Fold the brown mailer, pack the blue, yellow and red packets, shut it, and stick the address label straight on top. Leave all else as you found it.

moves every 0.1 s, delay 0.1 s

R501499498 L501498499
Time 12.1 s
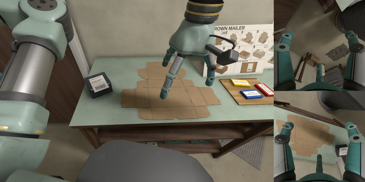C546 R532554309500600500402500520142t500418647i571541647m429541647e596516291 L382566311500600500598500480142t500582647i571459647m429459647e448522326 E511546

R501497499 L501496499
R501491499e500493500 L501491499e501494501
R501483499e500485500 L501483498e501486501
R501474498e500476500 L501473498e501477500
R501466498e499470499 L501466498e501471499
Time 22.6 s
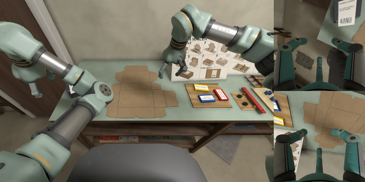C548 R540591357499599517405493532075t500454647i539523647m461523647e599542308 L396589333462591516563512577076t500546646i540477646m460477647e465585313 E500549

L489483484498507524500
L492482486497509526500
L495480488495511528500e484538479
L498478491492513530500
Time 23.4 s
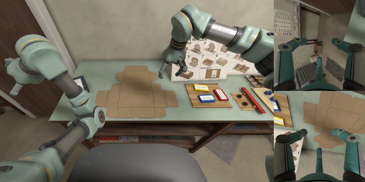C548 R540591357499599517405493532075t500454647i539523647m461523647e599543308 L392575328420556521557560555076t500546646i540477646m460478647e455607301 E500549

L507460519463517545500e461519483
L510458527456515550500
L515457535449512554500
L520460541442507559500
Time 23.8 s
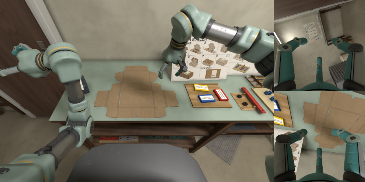C548 R540591357499599517405493532075t500454647i539523647m461523647e599543308 L394562334405520522524596515076t500546646i540477646m460478647e443614296 E500549

L525466546435500564500
L529476547429489570500e437498483
L529486544426476574500e436495482
L526493536429463575500e439491481
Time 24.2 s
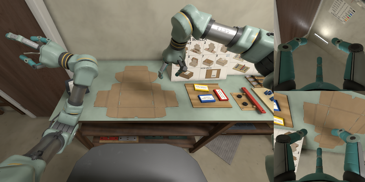C548 R540591357499599517405493532075t500454647i539523647m461523647e599543308 L402550348409468525459575448076t500546646i540477646m460478647e427615292 E500549

L523497526437452573500e446489483
R500498498 L523497518448443571500e454487485
L527498512459437569500e461485488
L532500510469433569500e466484491
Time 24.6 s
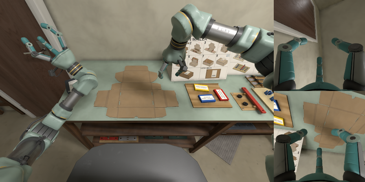C548 R540591357499599517405493532075t500454647i539523647m461523647e599542308 L411547357443422524476488404076t500546646i540477646m460478647e409612286 E500549

L539505511478430570500e470483493
L544513514487427573500e472482495
L547523518496427575500e475480498
L546535522505429577500e477478500
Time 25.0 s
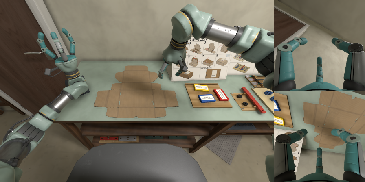C548 R540591357499599517405493532075t500454647i539523647m461523647e599542308 L424549361497403522563481425076t500546646i540477646m460478647e399608283 E500549

L542547526512433577500e479477501
L535556528518440576500
L527562528523448575500
L521564526527457572500
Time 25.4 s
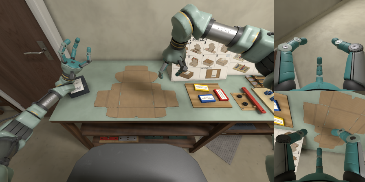C548 R540591357499599517405493532075t500454647i539523647m461523647e599543308 L439564369555423531583554487076t500546646i540477646m460478647e392601282 E500549

L516563522530467568500
L514559518531476563500
L514553513530485558500e499483512
L517546508529493553500e503485514
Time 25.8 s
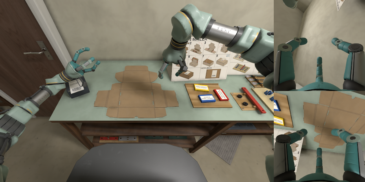C548 R540591357499599517405493532075t500454647i539523647m461523647e600543308 L446585377585464539523591534076t500546646i540477646m460478647e388595284 E500549

L521540503527501549500e506486516
L525533499526507544500e510487519
L528529496524511540500e511487520
L529525494522513537500e513488521
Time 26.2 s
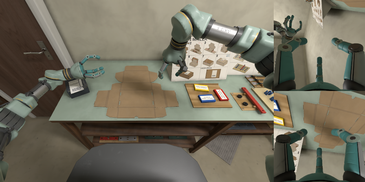C548 R540591357499599517405493532075t500454647i539523647m461523647e600543308 L453600378594500533478576561076t500546646i540477646m460478647e388591288 E500549

L528522494520515535500e515487522
L525519495519515534500e516488521
L521518497518515533500e516486521
L517516499517514531500e516486521
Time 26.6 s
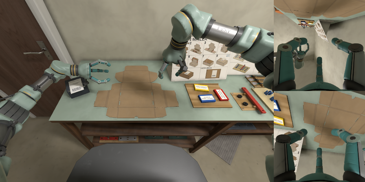C548 R540591357499599517405493532075t500454647i539523647m461523647e599542308 L461608376593530522466549580076t500546646i540477646m460478647e392587293 E500549

L513513501516514530500e516485520
L509511502516513530500e515485519
L505508504515513530500e516484519
L501506506514512529500e515483517
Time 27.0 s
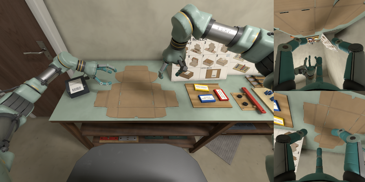C548 R540591357499599517405493532075t500454647i539523647m461523647e599543308 L464614377582555516467522592076t500546646i540477646m460478647e396583298 E500549

L499503507513511528500e515481518
L496500508512510527500e515480518
L494497508511510527500e515479517
L492494507509509527500e515478516
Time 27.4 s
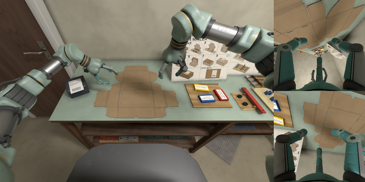C548 R540591357499599517405493532075t500454647i539523647m461523647e599542308 L463616379564575517476499597076t500546646i540477646m460478647e399577303 E500549

L490492507508508526500e514477515
L488490507507506525500e513476514
L487487506506505524500e513477513
L486485505505505524500
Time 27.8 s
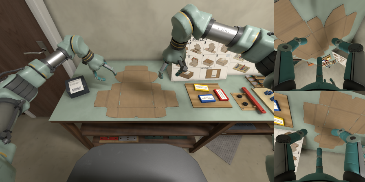C548 R540591357499599517405493532075t500454647i539523647m461523647e599542308 L459614382543588520486485598076t500546646i540477646m460478647e402570307 E500549

L485484505505504523500
L485483504504503521500
L486483504504502519500
L486483503503501517500
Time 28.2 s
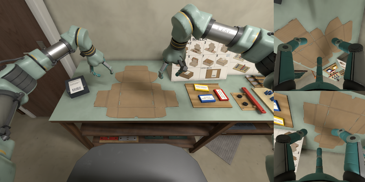C548 R540591357499599517405493532075t500454647i539523647m461523647e599542308 L454610384521595523495477597076t500546646i540477646m460478647e405563310 E500549

L487484502503500515500e510484507
L489485502503500512500e509488506
L491488501502500510500e508493504
L493490501502500508500e508492505
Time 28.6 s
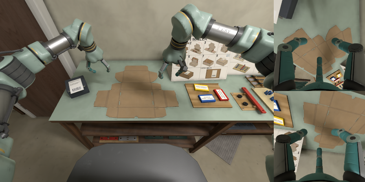C548 R540591357499599517405493532075t500454647i539523647m461523647e599542308 L450605386507596526500474596076t500546646i540477646m460478647e406556311 E500549

L495492500e506494503
L497494499501500503500e505497503
hold
L499499498500500501500
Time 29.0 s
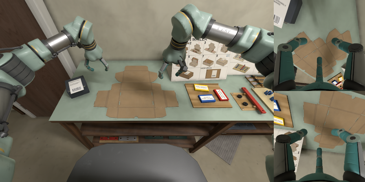C548 R540591357499599517405493532075t500454647i539523647m461523647e599543308 L448603386501596528501472596076t500546646i540477646m460478647e407554312 E500549

hold
L500498499
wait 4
L501499498
hold
hold
